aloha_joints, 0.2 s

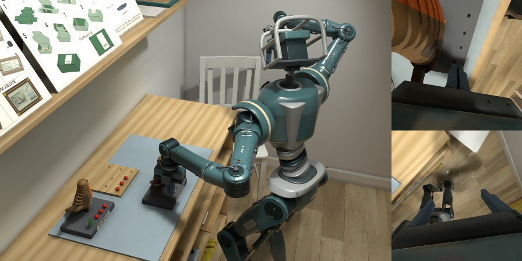R joints 4 123 30 119 -45 99 -139, 287 -302 1187, 0 0 -100, 0 -100 0, 110. L joints 97 125 -102 127 -97 88 -62, 190 498 913, 0 0 -100, -91 -42 0, 4. Torso joints 384. Base. Camera -721 1365 1979, 57 -63 -53, -73 -68 2
[1.689, 2.180, -1.773, 2.223, -1.688, 1.529, -1.083, 0.03, 0.061, 2.138, 0.532, 2.083, -0.779, 1.727, -2.422, 1.00, 0.384, 0.000, 0.000, 0.000]

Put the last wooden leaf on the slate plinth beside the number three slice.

[1.689, 2.180, -1.775, 2.222, -1.689, 1.527, -1.083, 0.16, 0.062, 2.137, 0.531, 2.084, -0.781, 1.727, -2.422, 1.00, 0.384, 0.000, 0.000, 0.000]
